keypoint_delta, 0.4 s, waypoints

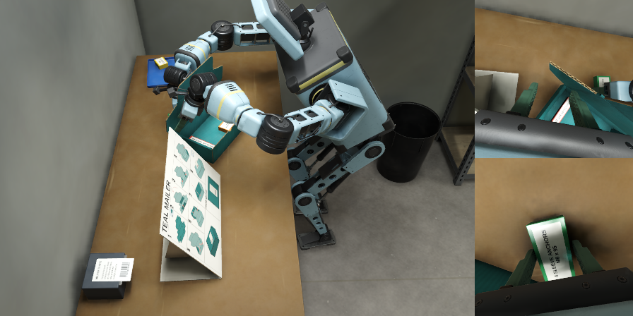R -282 1302 1438, -3 100 -1, -12 0 99, 64. L -248 1140 1231, -49 87 5, 9 -1 100, 56. Base. Camera 1323, -3 74 68, 100 4 0

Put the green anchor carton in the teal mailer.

R501500500498501506500501493 L493527496556516509517514530 B500500500
